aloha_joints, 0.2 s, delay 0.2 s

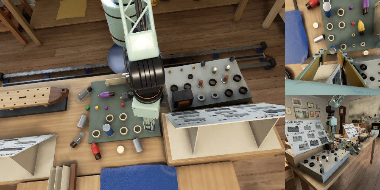R joints 33 42 90 0 48 110, 739 -467 133, 0 -1 -100, -60 80 0, 48. Torso joints 11. Base. Camera 963 -644 880, -39 27 -88, 68 73 -8
[0.581, 0.733, 1.569, -0.008, 0.837, 1.917, 0.27, 0.011, 0.000, 0.000, 0.000]

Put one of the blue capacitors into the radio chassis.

[0.581, 0.746, 1.576, -0.008, 0.818, 1.917, 0.27, 0.011, 0.000, 0.000, 0.000]
